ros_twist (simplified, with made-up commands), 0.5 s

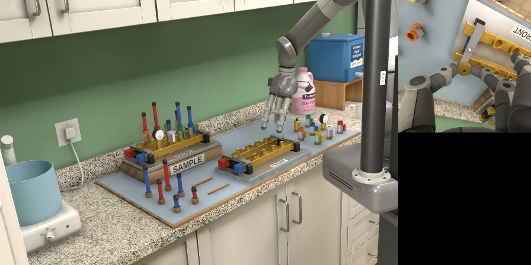R 533 115 1021, 11 10 -99, -70 72 -1, 20, tips 0 -24 174, 30 95 176, 0 20 176, -30 94 177. Camera -887 789 1502, 92 -23 -31, -27 -96 -9

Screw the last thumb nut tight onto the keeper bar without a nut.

twist: {linear: {x: -0.033, y: -0.005, z: -0.042}, angular: {x: 0.00, y: 0.00, z: 0.10}}
gripper: {position: 0.006}
thumb: {thumb_x: 0.000, thumb_y: 0.000, thumb_z: 0.000}
index: {index_x: 0.000, index_y: 0.000, index_z: 0.000}
middle: {middle_x: 0.000, middle_y: 0.000, middle_z: 0.000}
ring: {ring_x: 0.000, ring_y: 0.000, ring_z: 0.000}
